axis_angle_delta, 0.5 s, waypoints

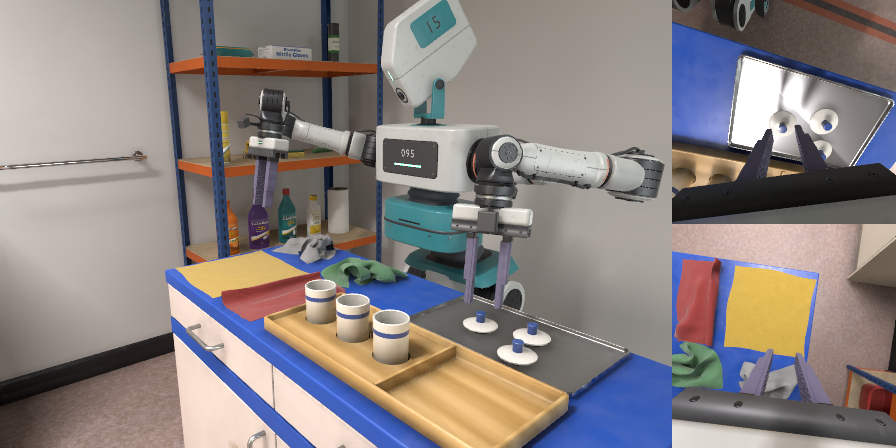R 497 -185 156, 17 0 -99, -1 -100 0, 40. L 410 447 62, 16 7 -98, -41 91 0, 40. Base. Camera 1114 934 404, -59 -77 -24, -79 61 -1

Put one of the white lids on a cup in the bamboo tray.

left position: 0.5 0.1 -2.8; rotation: 0.40 0.64 -0.66 0.5; gripper: 3.6
base: 0.0 0.0 0.0
